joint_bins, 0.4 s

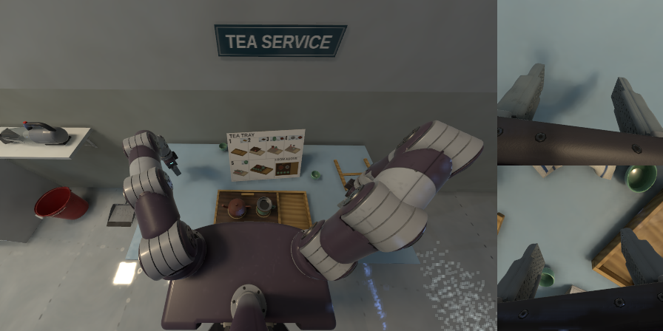R joints 47 19 42 97 0 21 -95, 293 -440 199, 0 0 -100, -73 69 0, 89. L joints 28 75 8 56 0 41 -78, 520 429 87, -1 0 -100, 78 63 0, 78. Torso joints 842. Base. Head 0 57. Camera 13 0 905, 54 0 -84, 0 -100 0

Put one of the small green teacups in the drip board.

127 128 128 128 127 128 129 240 128 129 127 126 128 129 128 212 128 131 131 122 128 128
